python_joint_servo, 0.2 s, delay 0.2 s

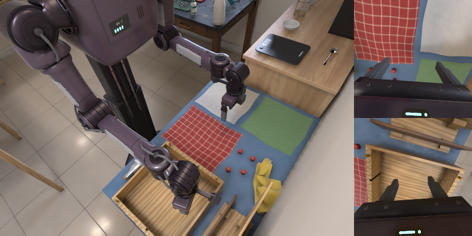R joints 7 -1 -1 88 -6 -94 -11, 489 -206 168, 0 0 -100, 33 -95 0, 69. L joints -12 0 -2 103 0 -91 2, 390 212 144, 0 0 -100, 0 100 0, 110. Torso joints 945. Base. Camera 647 -332 901, -45 39 -80, 75 65 -10
right.servo_j([0.120, -0.011, -0.020, 1.528, -0.111, -1.647, -0.200])
right.gripper.move(0.069)
left.servo_j([-0.211, 0.009, -0.040, 1.799, 0.005, -1.586, 0.036])
left.gripper.move(0.110)
torso.move(0.945)
base.move(0.000, 0.000, 0.000)

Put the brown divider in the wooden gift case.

right.servo_j([0.197, -0.008, 0.033, 1.424, -0.243, -1.617, -0.388])
right.gripper.move(0.061)
left.servo_j([-0.212, 0.009, -0.040, 1.800, 0.005, -1.586, 0.036])
